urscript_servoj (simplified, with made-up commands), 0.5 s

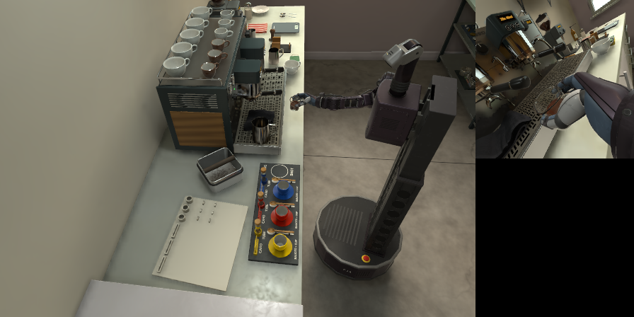R joints 5 41 -29 129 -24 -59 143, 507 -175 95, 82 51 -26, 53 -85 0, 49, tips 12 10 104, 18 71 105, 3 71 105, -11 70 102, -23 68 92. Torso joints 693. Base. Camera 139 1193 1208, 33 -59 -74, -91 -41 -8
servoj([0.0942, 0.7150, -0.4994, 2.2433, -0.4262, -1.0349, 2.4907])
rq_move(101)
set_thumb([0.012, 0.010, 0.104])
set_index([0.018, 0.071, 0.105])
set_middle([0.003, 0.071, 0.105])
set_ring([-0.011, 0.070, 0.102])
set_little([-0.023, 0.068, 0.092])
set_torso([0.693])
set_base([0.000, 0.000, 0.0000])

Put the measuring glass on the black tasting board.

servoj([0.1289, 0.4931, -0.7152, 2.3012, -0.5636, -1.1210, 2.3529])
rq_move(147)
set_thumb([0.013, 0.029, 0.102])
set_index([0.018, 0.062, 0.104])
set_middle([0.003, 0.064, 0.105])
set_ring([-0.011, 0.067, 0.102])
